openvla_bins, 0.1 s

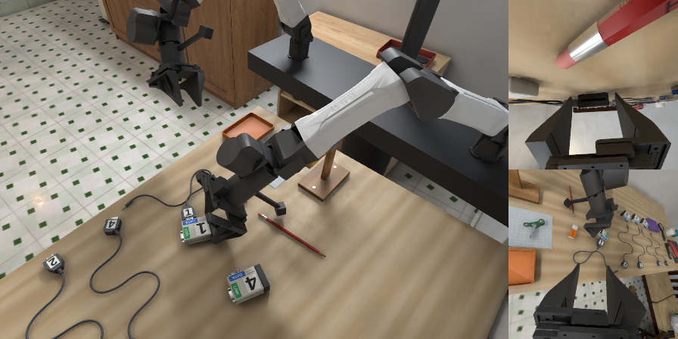R -146 -155 754, 15 99 0, -73 11 -67, 47. L -89 123 725, -74 59 32, 29 71 -64, 75. Camera 636, 0 -67 -75

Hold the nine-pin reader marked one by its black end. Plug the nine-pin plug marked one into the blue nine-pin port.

128 128 128 128 128 128 160 129 128 128 128 127 129 255
